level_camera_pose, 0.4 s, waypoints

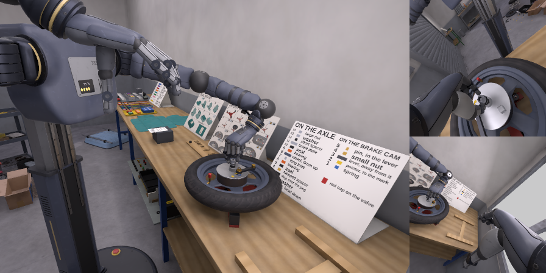R -108 65 380, 25 97 7, 93 -26 27, 96, tips 15 -11 124, 21 103 125, 4 105 126, -13 105 122, -28 103 103. L 115 361 757, -4 100 -1, 91 4 41, 11, tips 15 -28 124, 16 -66 126, 7 -43 71, -10 -40 61, -22 -40 57. Base. Camera 523, 1 34 94, 100 -2 0
R473516345525597507593474527096t500500500i500500500m500500500r500500500l500500500 L529590439496600499591504541011t500500500i500500500m500500500r500500500l500500500 B500500500

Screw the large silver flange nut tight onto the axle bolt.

Ri500501500m501500500r500501500 L529590440499600496528504596011m499500502r500499504l500500503
